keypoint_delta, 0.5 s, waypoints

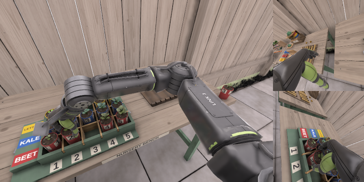R -241 379 254, 0 100 -1, -94 0 34, 45, tips 17 17 124, 21 76 126, 4 77 126, -10 40 66, -22 39 60. L -555 247 21, 0 100 1, 86 0 -50, 96, tips 15 12 123, 21 -106 124, 4 -106 125, -13 -107 122, -28 -104 102. Base. Head -25 38. Camera 1285, 0 61 79, 100 0 0

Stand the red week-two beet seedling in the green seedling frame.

R500515500486500505513500495t500502500i500499500m500498500r500500500l501500500 L500500500500500500500500500 B500500500
